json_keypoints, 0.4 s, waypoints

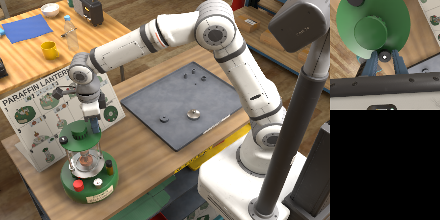R 419 413 268, -1 0 -100, 90 -44 -1, 30. Base. Camera -321 721 1074, 56 -45 -69, -63 -78 0
{"arm": {"points": [420.3, 413.4, 388.0, 396.8, 423.8, 268.2, 441.4, 402.0, 267.8]}, "base": [0.0, 0.0, 0.000]}

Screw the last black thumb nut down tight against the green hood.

{"arm": {"points": [419.5, 413.6, 389.6, 396.1, 404.9, 269.6, 442.8, 421.7, 269.6]}, "base": [0.5, 0.1, -0.001]}
